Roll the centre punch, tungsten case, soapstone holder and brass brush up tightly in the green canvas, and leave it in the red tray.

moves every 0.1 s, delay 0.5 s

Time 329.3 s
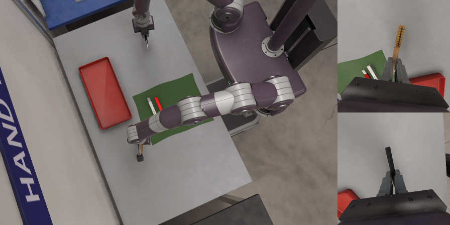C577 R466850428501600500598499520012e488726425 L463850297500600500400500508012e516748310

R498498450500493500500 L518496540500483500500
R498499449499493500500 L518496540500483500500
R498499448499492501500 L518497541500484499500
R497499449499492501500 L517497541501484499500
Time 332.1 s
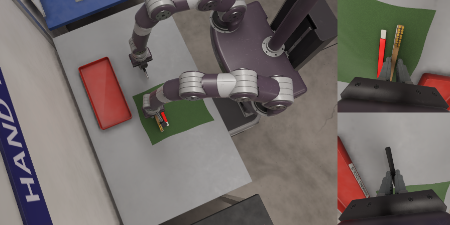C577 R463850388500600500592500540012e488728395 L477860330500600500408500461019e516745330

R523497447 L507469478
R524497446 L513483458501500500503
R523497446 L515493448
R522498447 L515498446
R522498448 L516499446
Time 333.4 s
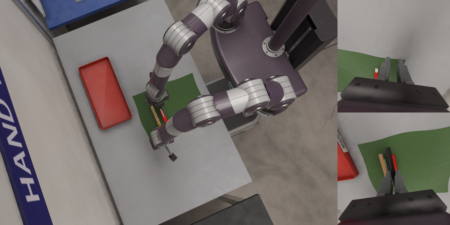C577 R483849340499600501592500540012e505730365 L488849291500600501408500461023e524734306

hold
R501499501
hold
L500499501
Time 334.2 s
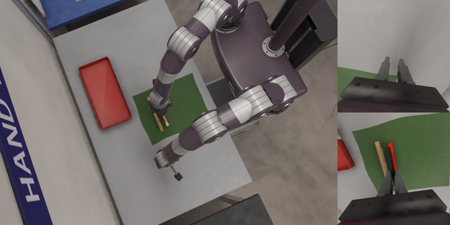C577 R486849334500600500592500540012e508731361 L492849274500600500408500460025e528736294

R503511501
R505523500
R504525500
R502519500
R501513501
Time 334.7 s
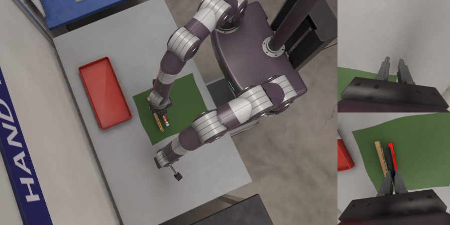C577 R486849334500600500592500540012e508731361 L492850274500600500408500460025e528736294

R501508501
R501505501
R501503501500500500510
R501501501500500500508
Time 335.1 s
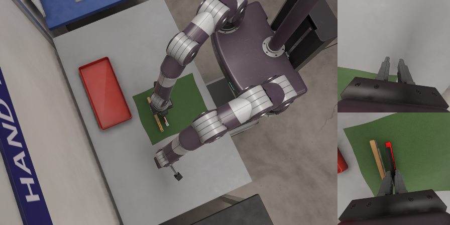C577 R487857334500600501592500540012e507737359 L492850274500600500408500460025e528736294

hold
hold
hold
hold
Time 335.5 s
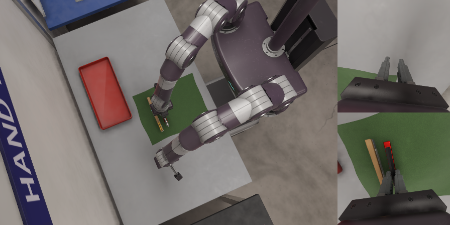C577 R487861334500600500592500540012e507741358 L492850274500600500408500460025e528736294

R500491502
R500484501500500500523
R497484499
R494491498500500500537
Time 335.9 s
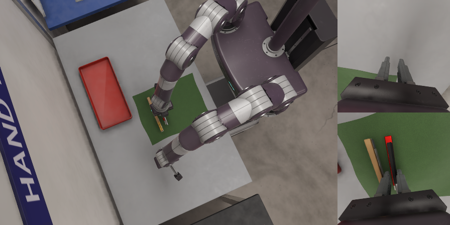C577 R487862334500600500592500540020e507742358 L492850274500600500408500460025e528736294

R490495497
R491497497 L500499501
R494497498
hold
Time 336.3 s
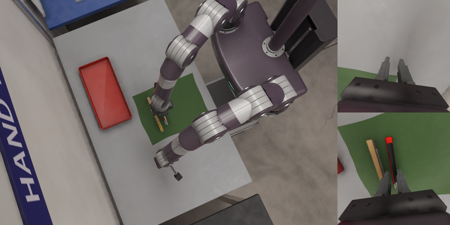C577 R487859334500600500592500540031e507739359 L492850274500600500408500460025e528736294

hold
hold
R501504501
R500509501
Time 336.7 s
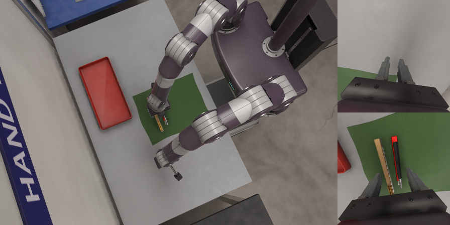C577 R484856333500600500592500540068e506738359 L492850274500600500408500460025e528736294

R500513501
R500514501
R501513501
R501509501
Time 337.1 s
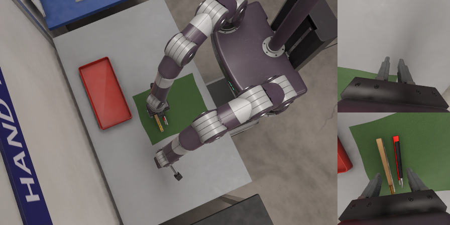C577 R483856332500600500592500540068e506738359 L492850274500600500408500460025e528736294

R501505501
R501503501
hold
hold
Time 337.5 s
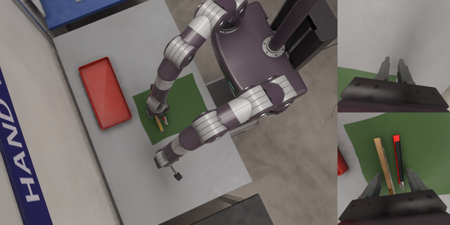C577 R483861332500600501592500540068e505743358 L492850274500600500408500460025e528736294

R500499501500500500461
hold
hold
hold
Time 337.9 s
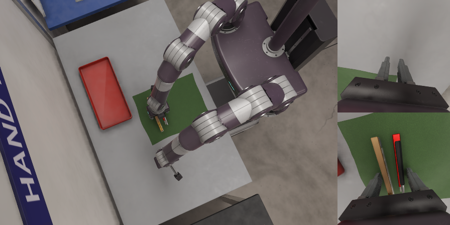C577 R483864332500600500592500540068e505746358 L492850274500600500408500460025e528736294

hold
hold
R501499501499500500510
hold
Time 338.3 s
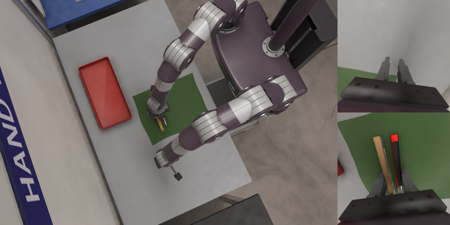C577 R483864332500600501592500540030e505746358 L492850274500600500408500460025e528736294

R501499501500500500500
hold
R500493501
R500481501
R497470503500500500497 L496499510
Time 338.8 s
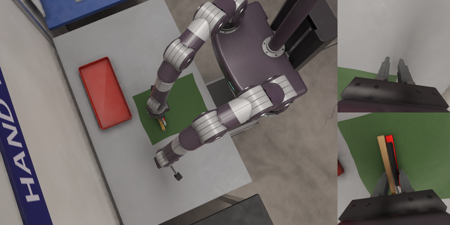C577 R483864332500600500592500540040e505746358 L492850274500600500408500460025e528736294

R491466508 L487499525
R480473516500500500492 L480500537
R469487523 L478501541
R463499527500500500495 L479503539
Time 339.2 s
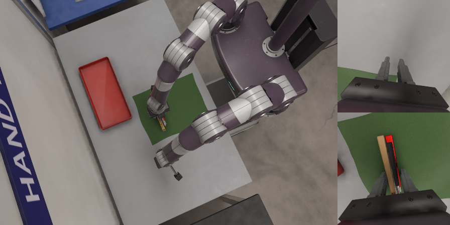C577 R483864332500600500592500540040e505745358 L492850274500600500408500460025e528736294

R463505526 L480505536
R467508524 L483508532
R471511521 L485511528
R479510515 L490509521
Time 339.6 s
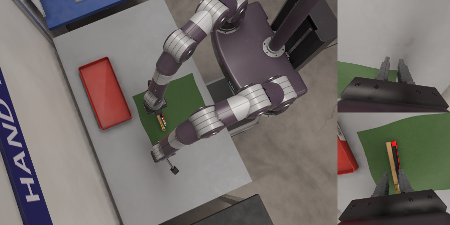C577 R479852335500600500592500540029e504735362 L487850283500600500408500460025e525736299

R490506508 L495504510
hold
hold
L502499500
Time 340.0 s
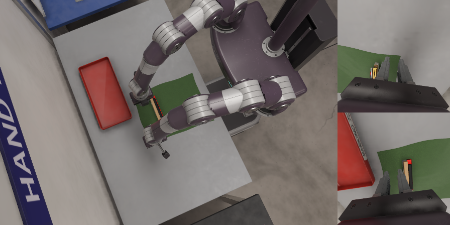C577 R464853345501600500592500540024e495738370 L479852298500600500408500460025e520740309

hold
R500501501 L500501500
R492507505 L497507493
R486514508 L495514488
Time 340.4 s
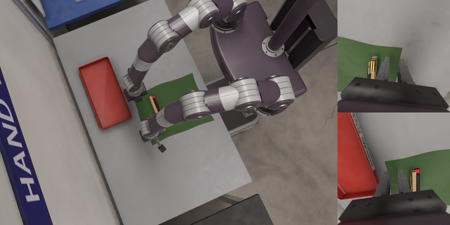C577 R458856349500600500592500540024e492742373 L476855303500600500408500460025e518743312

R489517506 L496517490
R495514503 L499514497
R500509501 L500509500
R502505501 L501506501
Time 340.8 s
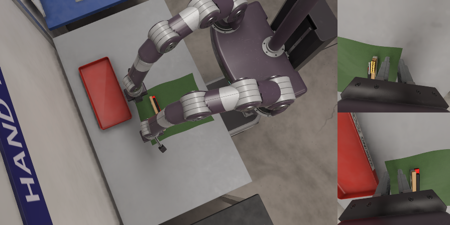C577 R458856349500600500592500540024e492742372 L476855303500600500408500460025e518743312

R502504500 L501503500
R500503500 L501503500
R500502500 L501503500
R501502500 L501502500
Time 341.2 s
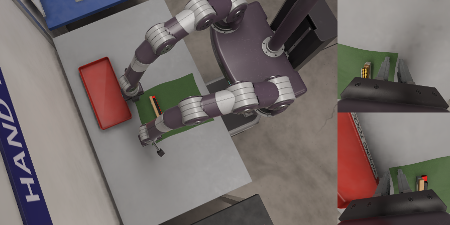C577 R454862351500600500592500540024e489749374 L474861299500600501408501460025e517750310

R501503500 L501503500
R501504500
hold
L501504501
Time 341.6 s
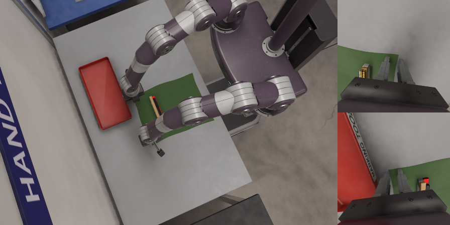C577 R454865351500600500592500540024e489751374 L474863299500600500408500460025e517753310

R501504501500500500500
hold
R501504500500500500490 L501504500500500500475
R501504500500500500490
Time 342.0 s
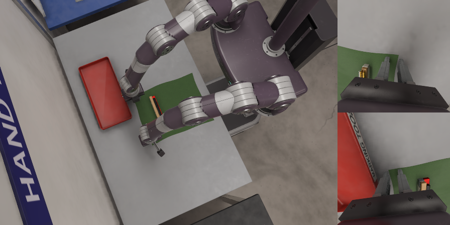C577 R454865351500600500592500540024e488752374 L474864299500600500408500460025e517753310

R501504500500500500493
R501504500499500500493
R500504500499500501495
hold
R501504501500500500500
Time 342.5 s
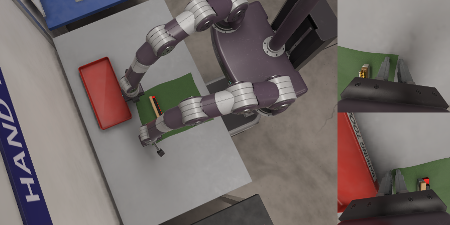C577 R454865351500600501592500540015e488752373 L474864299501600500408500460012e517753310

R501504501
hold
hold
hold
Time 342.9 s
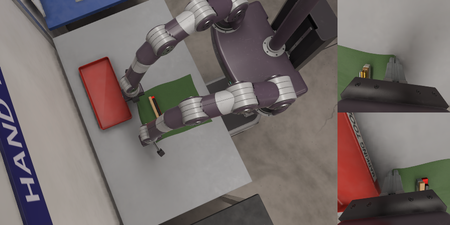C577 R454865351500600500592500540003e488752373 L474864299500600500408500460002e517754310

hold
hold
hold
hold
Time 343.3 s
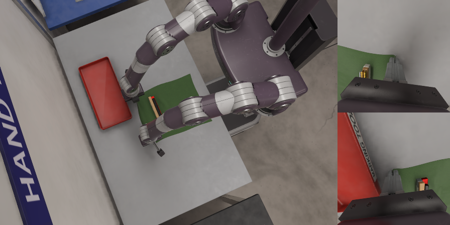C577 R454865351500600500592500540003e488752373 L474864299500600500408500460002e517754310

hold
hold
hold
hold
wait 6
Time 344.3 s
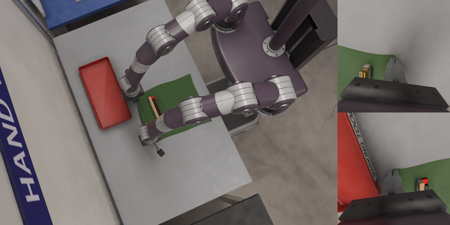C577 R454865351500600500592500540003e488752373 L474864299500600500408500460002e517754310

hold
hold
hold
hold
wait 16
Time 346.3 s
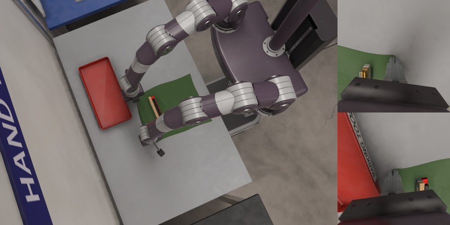C577 R454865351500600500592500540003e488752373 L474864299500600500408500460002e517754310

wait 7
R502497501 L501497501
R503490502 L502490501
R506482503 L506482502
R511477505 L512477505
R517476507 L517476507
R521478508 L520477509
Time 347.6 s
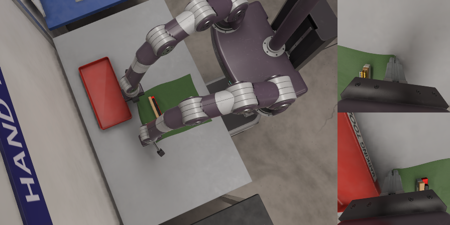C577 R454865351500600500592500540002e488752373 L474864299500600500408500460002e517754310

R523482509 L523482510
R525488511 L526488511
R527497512 L527496511
R526505511 L526504511
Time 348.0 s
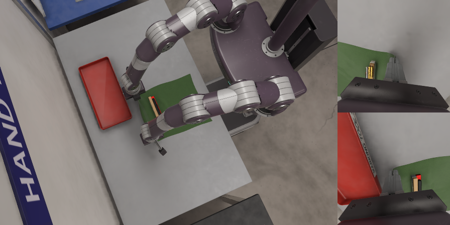C577 R456859352500600500592500540002e490744374 L476858300500600500408500460002e518746310

R521512509 L521512509
R515515507500500500514 L515515506500500500514
R508510503 L508510503
R503503501
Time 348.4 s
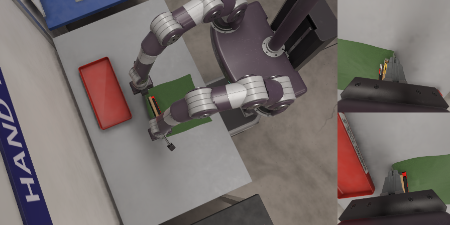C577 R465852356500600500592501540002e494734375 L485851304499600500408499460002e522735313

hold
hold
hold
hold
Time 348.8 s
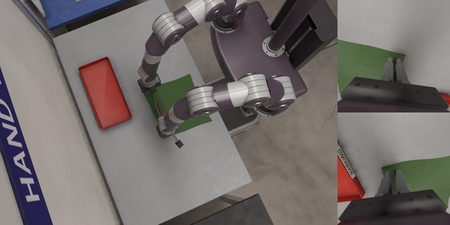C577 R474856360500600500592500540016e496734375 L494855308500600500408500460016e523735314

R509490504500500500503 L509490504500500500503
R519482508500500500508 L519482508500500500508
R534485514 L533484515
R546495518 L545494520
R551502519 L549502523
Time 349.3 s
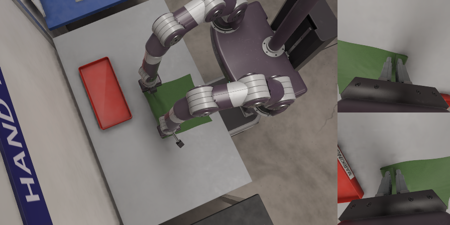C577 R474857360500600500592500540016e496734375 L494855308500600500408500460016e523735314

R551505518 L549505523
R551507517 L548506524
R552507518 L549506524
R552506518 L549505525
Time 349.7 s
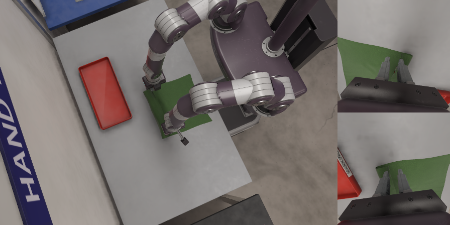C577 R481852363499600500592501539024e499728376 L501851311499600500408499460024e526728316

R549506517 L546505523
R531503511 L530503514
R513501505 L512501505
Le483502501
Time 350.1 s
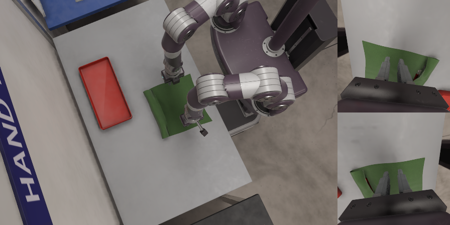C577 R499853370499600500592501539024e506727374 L519852320499600500408499460024e530726322

Le483502501
Le486501501
hold
Le488501502
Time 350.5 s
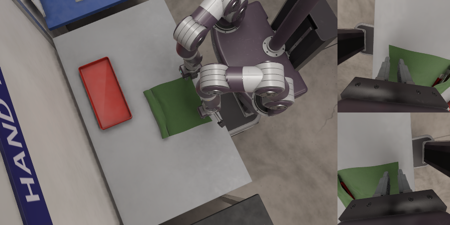C577 R520856377499600500592501540024e513730369 L538855330499600500408499460024e532728330

L501500501
R501500499 L501500501
hold
hold
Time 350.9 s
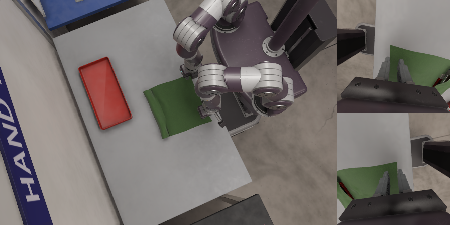C577 R520856377500600500592500540024e513730369 L538855330500600500408500460024e531729330

hold
R500507504 L506508495
R499515507 L510516491
R499517506 L508517492
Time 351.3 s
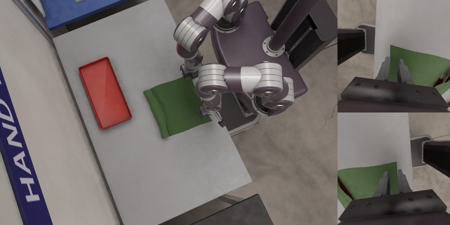C577 R520856377500600500592500540024e513730369 L538855330500600500408500460024e531729330

R500514502500500500500 L503513497
R501510501 L501509500
R501506501 L501506501
R501504501 L501504501
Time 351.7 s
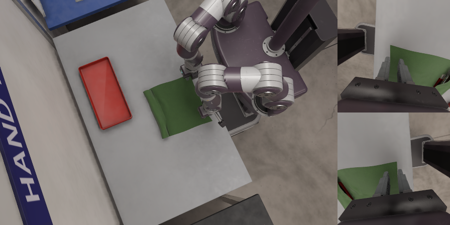C577 R520857378500600500592500540024e513731369 L539856329500600500408500460024e530730329

R501503500 L501503500
R501503500 L501503500
R501503500 L500503500
R501504500 L500502500
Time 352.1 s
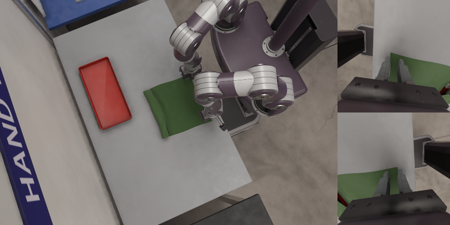C577 R520863379500600500592500540024e510738368 L541862327500600501408500460024e528737327

R501505500 L500502500
L500503500
hold
hold
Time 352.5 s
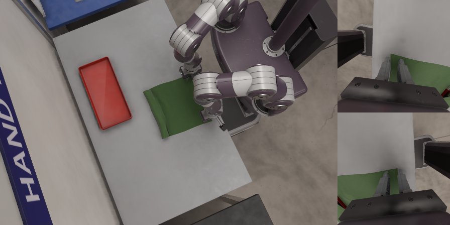C577 R520865379500600500592500540024e510739368 L541864327500600500408500460024e528739327

R501504500
L500503500
hold
R500500500500500500500 L500500500500500500500
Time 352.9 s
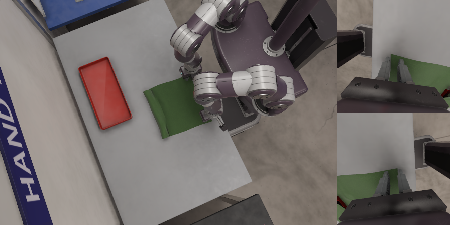C577 R520865379499600500592501540024e510739367 L541864327499600500408499460024e528739327

hold
R499501500500500500500 L500500500
R500500500
hold
R500500500500500500476 L500500500500500500476
R500499501 L500498500
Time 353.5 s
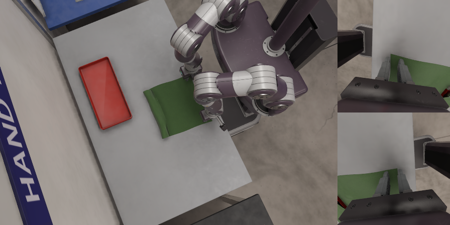C577 R520865379499600500592501540024e510739367 L541864327499600500408499460024e528739327

R500498502499500499505 L501495500500500499517
R500498502499500499522 L501495501
L501497501
hold
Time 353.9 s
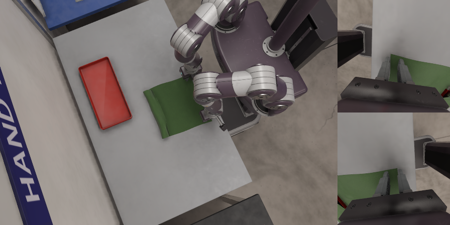C577 R520865379499600501592501540024e510739367 L541864327499600500408499460024e528739327

R501499500
R502490497 L500490503
R504476493 L497477507
R504475493 L497476508
